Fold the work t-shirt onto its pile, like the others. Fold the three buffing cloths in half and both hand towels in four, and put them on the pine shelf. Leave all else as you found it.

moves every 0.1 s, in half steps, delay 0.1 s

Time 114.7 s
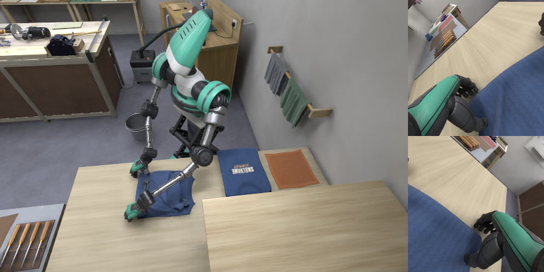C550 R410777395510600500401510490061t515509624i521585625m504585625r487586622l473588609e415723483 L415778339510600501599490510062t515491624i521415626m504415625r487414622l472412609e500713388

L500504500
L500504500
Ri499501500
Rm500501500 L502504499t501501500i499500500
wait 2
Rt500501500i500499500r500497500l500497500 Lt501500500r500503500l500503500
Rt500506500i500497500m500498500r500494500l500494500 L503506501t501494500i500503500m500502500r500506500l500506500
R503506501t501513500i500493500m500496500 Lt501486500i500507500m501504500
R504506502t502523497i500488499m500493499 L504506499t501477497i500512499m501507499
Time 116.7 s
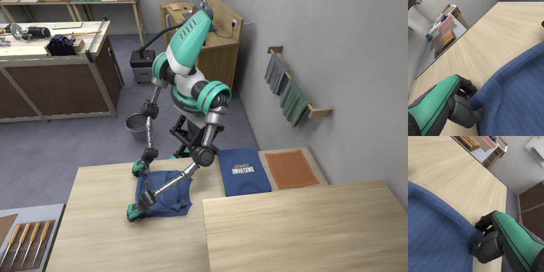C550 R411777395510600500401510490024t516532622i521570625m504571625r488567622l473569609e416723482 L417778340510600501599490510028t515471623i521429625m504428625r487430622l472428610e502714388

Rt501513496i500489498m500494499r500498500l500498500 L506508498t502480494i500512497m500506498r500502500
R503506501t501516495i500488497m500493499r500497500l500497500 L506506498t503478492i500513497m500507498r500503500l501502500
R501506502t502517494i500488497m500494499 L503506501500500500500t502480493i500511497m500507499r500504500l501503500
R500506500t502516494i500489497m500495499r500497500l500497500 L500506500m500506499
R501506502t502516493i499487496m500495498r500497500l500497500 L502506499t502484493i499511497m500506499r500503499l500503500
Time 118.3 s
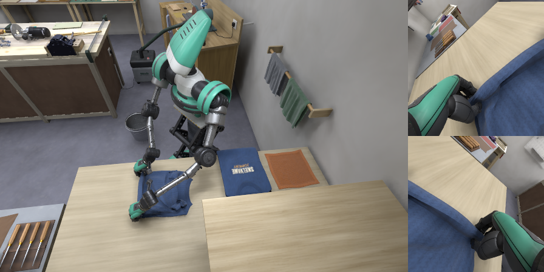C550 R413777395509600500401509490005t516542621i521563625m504561625r488557622l472559609e416724482 L419778340509600501599491510006t517459622i521438625m504437624r487440622l473440609e504715388

R501508502m500492497r500499500l500499500
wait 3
R501496502 L504494499t502480491
R501482502503498501500e486492497 L506478498500498500500
R501464502502496503500t503520491e475482495 L509460499499496503500
R502448499502496506500e470474491 L509444499499496506500i500515495m500507497r500502500
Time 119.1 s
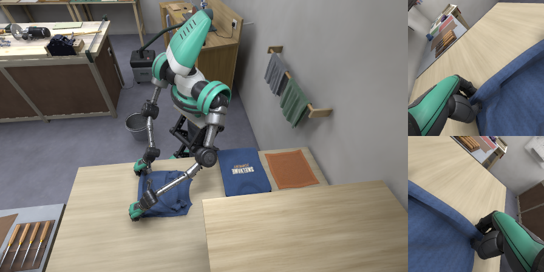C550 R413775396509600501401509489005t516542621i521562625m503561625r488556622l472558609e415723482 L419776340510600501599490511006t517459622i521438625m505437625r487440622l473440609e506715388

R502442499500496507500r500499500l500499500e469470489 L512436500500496507500
R502442499502494506500i499483494e474476493 L514438500500494507500t502479490i499515495
R502440499499490506500m501492497e481482496 L518438502500490507500m500507498
R500440500500486507500 L522440505500486507500
R499442498500486507500i500482494 L527442504500486507500l500501500
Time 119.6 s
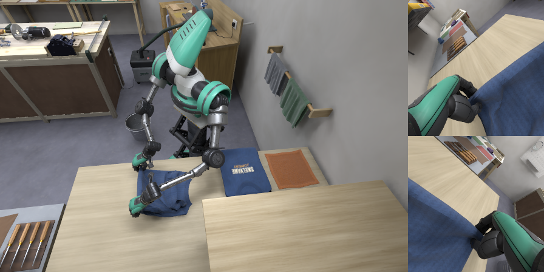C550 R414760396503600501401503483004t516542622i520562625m504560625r488555622l472557609e408717480 L423760340503600500599497517006t517459622i521438625m504438624r487441622l473440609e516714386

R501444497498486508500 L531444504498486508500t502479490m500507497
R501442497498486508500 L531444504498486508500i500516495r500502500
R501444497498484508500t502521490r500499500 L532446505500486507500
R498444497498482508500m500492497l500499500 L533446507498484508500
R499446496497482509500 L533446507497482509500t502478490m500508497
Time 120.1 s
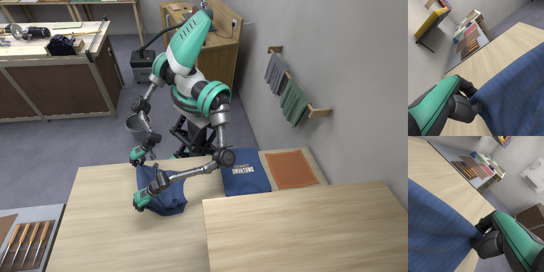C550 R413744395495600499405495470004t517542622i521562626m504560625r488555622l472557609e404713480 L430744341496600498595505530006t516459622i522438625m504438625r487442622l473441609e529712385

R500446493497480509500i499482493e477476501 L534448509497480509500l500501500
R500450493497480509500e477474501 L535450510498480508500
R498460494497484507500 L530460509497484507500i498516494r501502499
R499472496498488504500i500481493 L520472506498490504500m501508497
R501484497 L511486502499494503500
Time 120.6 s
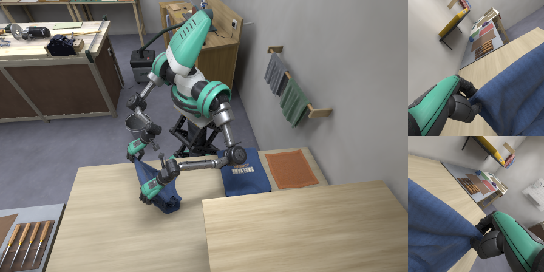C550 R413731394488599495412487454004t517542622i520562626m503560625r488554622l472556609e398707480 L439731343488599493588514545005t516459622i521438625m504438625r487442622l472442609e542708386

hold
hold
R499500498
hold
R499492498e508504502 L500492500e499492498
R500478500e519504504 L502478499e498480501
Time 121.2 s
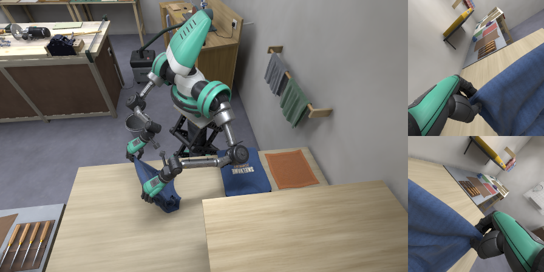C550 R413729394487599494413486452004t517542622i521562626m503560625r488554622l472556609e398707480 L441729344487599493587515548005t516459622i520438625m504438625r488442622l472442609e544708386

R500464500498500501500e526492507 L501464497e498468504
R502456499e529482507 L501454497e498460504
R500502500 L502504499
R499494498500500500500 L499494498
hold
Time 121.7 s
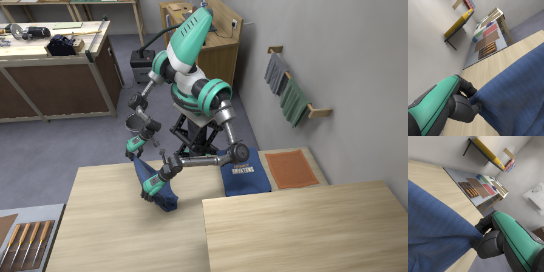C550 R413725394487599493413485452004t517542622i521562626m503560625r488554622l472556609e401707481 L441725344487599493587515548005t516459622i520438625m504438625r488442622l472442609e544705387

hold
hold
hold
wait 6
R500492500e508504502 L501492497
R500480500e521502503 L502480499e501482502
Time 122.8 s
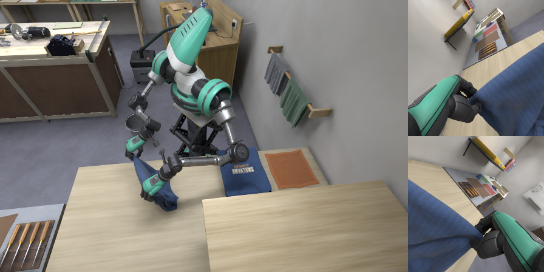C550 R413725394487599494413486452004t517542622i521562626m503560625r488554622l472556609e401707480 L441725344487599493587515548005t516459622i520438625m504438625r488442622l472442609e544704387

R502466499e528492506 L502466499e501468504
R502456499498500501500e530482506 L500454500e498460504
R502448499e531476504 L500446500e497456502
R500502500 L500504500
R499492498500500500500
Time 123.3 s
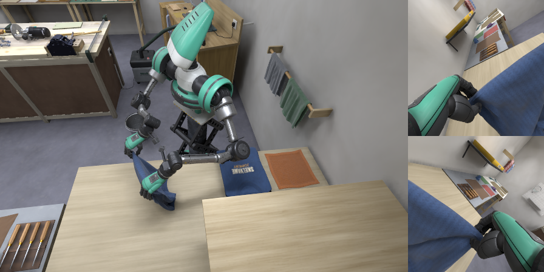C550 R413721394488599494413486452004t517542622i521562626m503560625r488554622l472556609e405706481 L441721344487599493587515548005t516459622i520438625m504438625r488442622l472442609e544700387

hold
hold
hold
hold
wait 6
R495488503498498501500 L499488503499498503500
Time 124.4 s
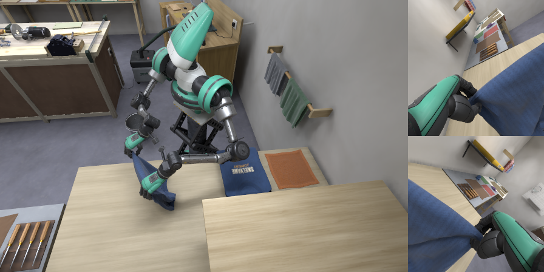C550 R413720394488599494413486452004t517542622i521562626m503560625r488554622l472556609e405706481 L441720344487599493587515548005t516459622i520438625m504438625r488442622l472442609e544700387

R490476507496496505500 L497476509496496505500
R486464512496494508500 L494464516496494508500
R481454515494494509500 L493458522497494509500
R476450518493492512500 L490454525495492511500
R474452519493492512500 L490454528495492511500
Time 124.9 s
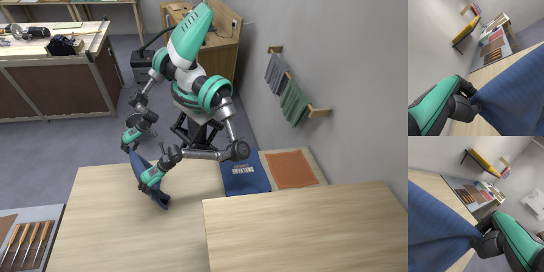C550 R409711396482598489416479449004t517542622i521562626m503560625r488554622l472556609e401704483 L439712348482598489583521551005t515459622i520438625m504438625r488442622l472442609e545700387

R473456520494490509500 L489456531494490509500
R471456521494490509500 L488458532494488509500
R469458523494488509500 L487458535494488509500
R468458524496486508500 L486460538496488508500
R466460525494486506500e466486539 L486462540496486508500
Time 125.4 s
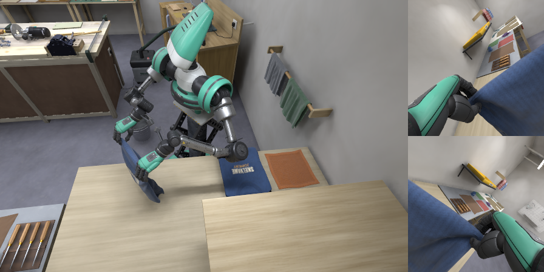C550 R401700402476595481424469443004t518543621i521563626m503560625r488554622l472556609e394702490 L435700356475595481576531557005t515459622i520438625m504438625r488442622l472442609e542700386

R465464523494486506500e466486544 L484464541494486506500
R464466526494486506500 L484468544496488505500
R464468526494488506500 L485470543496488505500t503478490
R471476521496490505500 L488476537496490505500
R478482514498494504500 L490484525498492504500
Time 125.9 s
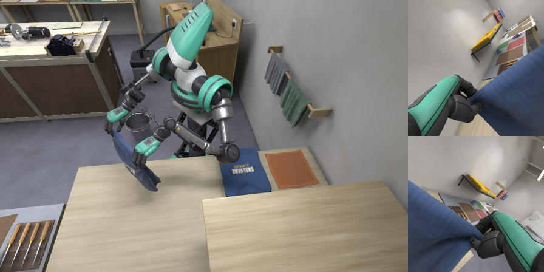C550 R391691408473593473433462436003t518543621i521563626m503560625r488554622l472556609e386699501 L431691367473593474567538564005t515459622i520438625m504438625r488442622l472442609e532702385

R488490508499496503500 L495492515
R497496502
hold
hold
hold
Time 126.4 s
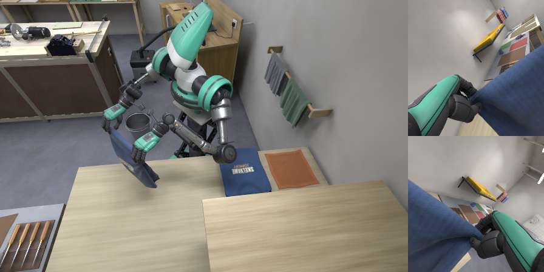C550 R389690410473592472435461434003t518543621i521563626m503560625r488554622l472556609e384699505 L430690370473592472565539566005t515459622i520438625m504438625r488442622l472442609e528703385

hold
hold
hold
hold
hold
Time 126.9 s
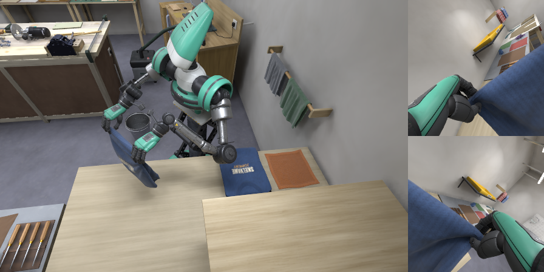C550 R389690409473592472435461434003t518543621i521563626m503560625r488554622l472556609e384699505 L430690370473592472565539566005t515459622i520438625m504438625r488442622l472442609e528703385

hold
hold
hold
hold
hold
hold
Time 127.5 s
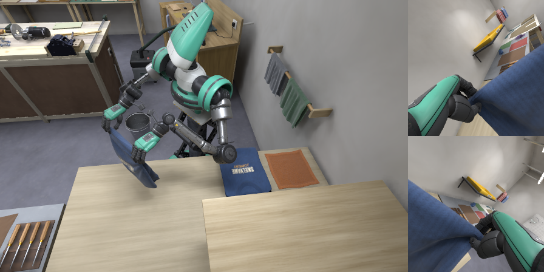C550 R389690409473592472435461434003t518543621i521563626m503560625r488554622l472556609e384699505 L430690370473592473565539566005t515459622i520438625m504438625r488442622l472442609e528703385

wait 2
B499500503
B497501510
B495502519
B493502528
Rm501492497 B491502536
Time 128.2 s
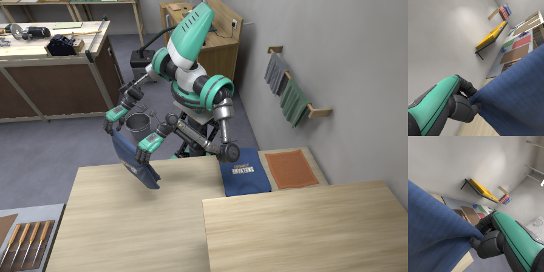C550 R394690406474592471438461432003t518543621i521563626m503560625r488554622l472556609e385699502 L436690368474592471562539568005t515459622i520438625m504438625r488442622l472442609e533703387

B489503544
B487503552
B485504558
L503498501r500503499 B483504564
B482504569
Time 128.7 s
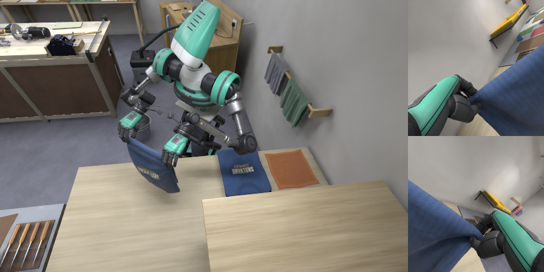C550 R417690394480592467452461421003t519543621i520563626m504559625r488554622l472556609e390699487 L466690364480592467548539579005t514459622i520438625m504438625r488442622l472442609e556703400

B481505574
B480505578
B479505580
B478505581
Lt505477489 B478505582
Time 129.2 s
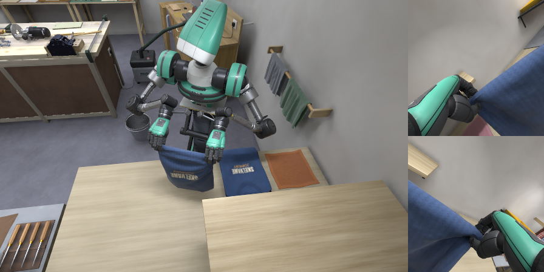C550 R457690384490592463477461411003t520543621i520563626m504559625r488554622l472556609e404699466 L513690370490592463523539589005t514459622i520439625m504438625r487442622l472442609e587703429

Li500516494 B479505581
B480505580
B480505578
Lm500509497 B480505574
B482504570
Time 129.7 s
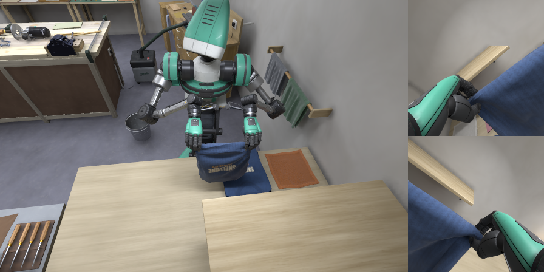C550 R500690387502592461505461408003t520543621i520563626m504559625r488554622l472556609e424699449 L557690390502592461496539592005t513459622i521439625m504438625r487442622l472442609e611703469

Li499516494l500501500 B483504565
B484504559
B486504552
Li499516494 B489503546
B491503538
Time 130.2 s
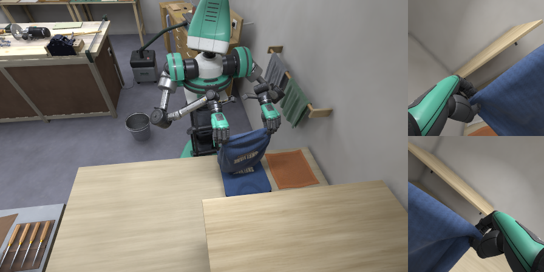C550 R530689398510592462525461411003t521543621i520563626m504558625r488554622l472556609e443699440 L585689413510592463475539589005t513459622i521439625m504438626r487442622l472443609e620703504

B492502529
Rm500493497 B494501520
B497501512
hold
Rt498521490r500499500
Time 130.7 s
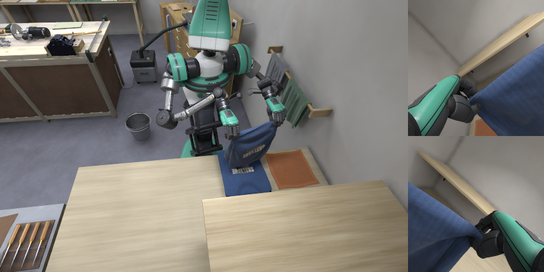C550 R540689403514592463533461414002t521543621i520563626m504558625r488554622l472556609e452699438 L594689424514592464468539586005t513459622i521440625m504438626r487442622l472443609e621703519

hold
hold
hold
hold
hold
